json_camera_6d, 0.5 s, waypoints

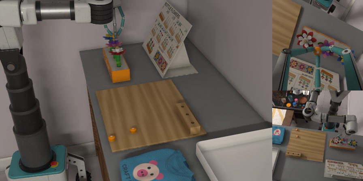R -105 -280 1817, 5 86 51, -12 -50 86, 22, tips 0 -17 199, 15 9 199, -15 9 200. Base. Camera 1709, -5 -86 -52
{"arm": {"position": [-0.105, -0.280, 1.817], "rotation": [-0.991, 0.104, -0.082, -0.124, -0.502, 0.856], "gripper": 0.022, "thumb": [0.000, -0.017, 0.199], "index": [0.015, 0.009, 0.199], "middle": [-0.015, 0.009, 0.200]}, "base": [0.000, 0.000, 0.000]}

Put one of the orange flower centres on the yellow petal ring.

{"arm": {"position": [-0.137, -0.337, 1.928], "rotation": [-0.991, 0.107, -0.081, -0.124, -0.507, 0.853], "gripper": 0.006, "thumb": [0.000, -0.011, 0.197], "index": [0.006, 0.004, 0.196], "middle": [-0.005, 0.005, 0.197]}, "base": [0.000, 0.000, 0.000]}
